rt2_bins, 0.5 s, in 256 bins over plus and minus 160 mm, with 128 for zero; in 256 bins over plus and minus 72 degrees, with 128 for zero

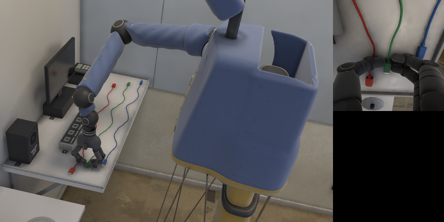R 567 -26 2, -1 5 -100, -100 -9 0, 13, tips 0 -20 159, 15 16 160, -15 16 161. Base. Camera 25 1228 1289, 14 -81 -57, -96 -25 13

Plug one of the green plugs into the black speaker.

0 128 128 128 128 128 128 237 128 125 128 128 122 127 128 131 128 128 128 128
